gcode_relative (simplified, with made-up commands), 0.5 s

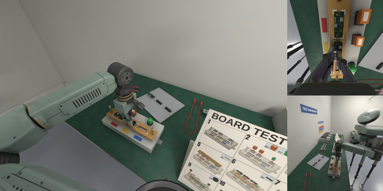R 509 223 90, -1 -5 -100, 99 -15 -1, 6. Base. Head 23 41. Camera 234 33 534, 69 29 -66, 39 -92 0

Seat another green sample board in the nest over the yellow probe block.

G91 G1 X1.5 Y1.1 Z-6.0 A-0.1 B-0.7 C0.6 S0.3
